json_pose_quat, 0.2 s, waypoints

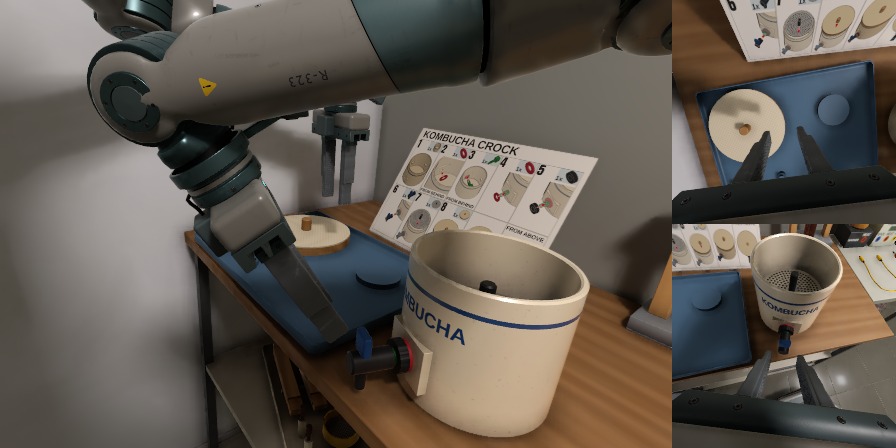R 407 93 128, 50 -23 -83, -42 -91 0, 45. L 695 397 139, 1 -1 -100, -10 -100 0, 48. Base. Camera 174 -165 355, 64 68 -35, 74 -67 6
{"right": {"position": [0.407, 0.093, 0.128], "rotation": [0.062, 0.935, -0.204, 0.282], "gripper": 0.045}, "left": {"position": [0.695, 0.397, 0.139], "rotation": [0.002, 0.999, -0.049, 0.007], "gripper": 0.048}, "base": [0.000, 0.000, 0.000]}

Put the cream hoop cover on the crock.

{"right": {"position": [0.407, 0.092, 0.128]}, "left": {"position": [0.702, 0.462, 0.117], "rotation": [0.000, 0.999, -0.043, 0.005]}}
